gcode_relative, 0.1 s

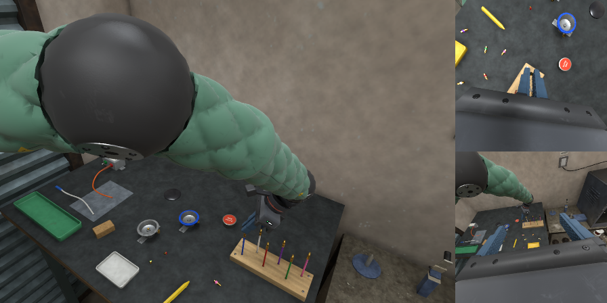R 636 -122 560, 53 78 -34, 83 -55 5, 110. L 791 338 147, -48 14 -87, 28 96 0, 7. Camera 648 -154 727, 12 83 -54, 99 -11 6

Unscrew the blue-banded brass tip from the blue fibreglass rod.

T1 G91 G1 X0.0 Y-0.1 Z0.0
T2 G91 G1 X-0.2 Y0.1 Z-0.2 A0.0 B0.1 C12.0 S0.0
